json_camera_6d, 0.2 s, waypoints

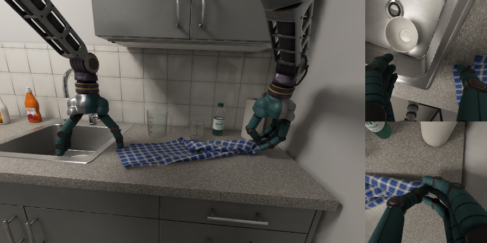R 361 89 757, -3 82 57, 100 7 -5, 0, tips 0 -7 229, 37 1 230, 0 19 236, -37 0 230. L -402 104 736, -7 95 30, 96 -1 27, 199, tips 0 115 232, 37 -113 235, 0 -112 235, -37 -113 235. Camera 1271, 4 -96 -29
{"right": {"position": [0.361, 0.089, 0.757], "rotation": [0.077, -0.566, 0.821, 0.997, 0.066, -0.048], "gripper": 0.000, "thumb": [0.000, -0.007, 0.229], "index": [0.037, 0.001, 0.230], "middle": [0.000, 0.019, 0.236], "ring": [-0.037, 0.000, 0.230]}, "left": {"position": [-0.402, 0.104, 0.736], "rotation": [-0.264, -0.306, 0.915, 0.962, -0.012, 0.274], "gripper": 0.199, "thumb": [0.000, 0.115, 0.232], "index": [0.037, -0.113, 0.235], "middle": [0.000, -0.112, 0.235], "ring": [-0.037, -0.113, 0.235]}}

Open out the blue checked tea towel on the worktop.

{"right": {"position": [0.361, 0.089, 0.757], "rotation": [0.077, -0.567, 0.820, 0.997, 0.065, -0.049], "gripper": 0.000, "thumb": [0.000, 0.006, 0.222], "index": [0.037, 0.001, 0.230], "middle": [0.000, 0.000, 0.229], "ring": [-0.037, 0.000, 0.230]}, "left": {"position": [-0.402, 0.120, 0.698], "rotation": [-0.258, -0.297, 0.919, 0.961, 0.022, 0.277], "gripper": 0.195, "thumb": [0.000, 0.111, 0.234], "index": [0.037, -0.113, 0.235], "middle": [0.000, -0.113, 0.235], "ring": [-0.037, -0.113, 0.235]}}
